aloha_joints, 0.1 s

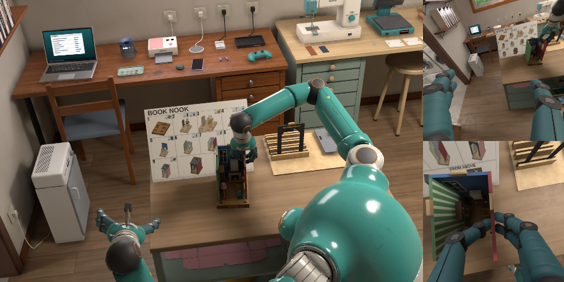R joints 109 66 -84 109 -90 99 34, 471 -243 1046, 16 -33 -93, -86 -51 4, 0, tips 0 -10 145, 12 7 146, -12 7 146. L joints 38 78 27 99 -68 81 -124, 463 361 1271, 62 -66 -43, -78 -56 -26, 126, tips 0 75 145, 12 -74 147, -12 -74 147. Torso joints 471. Base. Camera -247 941 2152, 47 -65 -59, -83 -55 -7
[0.657, 1.359, 0.468, 1.734, -1.192, 1.419, -2.163, 1.00, 0.000, 0.075, 0.145, 0.012, -0.074, 0.147, -0.012, -0.074, 0.147, 1.905, 1.147, -1.462, 1.909, -1.571, 1.720, 0.588, 0.00, 0.000, -0.010, 0.145, 0.012, 0.007, 0.146, -0.012, 0.007, 0.146, 0.471, 0.000, 0.000, 0.000]

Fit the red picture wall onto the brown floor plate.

[0.656, 1.358, 0.468, 1.734, -1.192, 1.420, -2.163, 1.00, 0.000, 0.075, 0.145, 0.012, -0.074, 0.147, -0.012, -0.074, 0.147, 1.895, 1.145, -1.466, 1.917, -1.581, 1.712, 0.596, 0.00, 0.000, 0.011, 0.133, 0.012, -0.009, 0.139, -0.012, -0.009, 0.138, 0.471, 0.000, 0.000, 0.000]
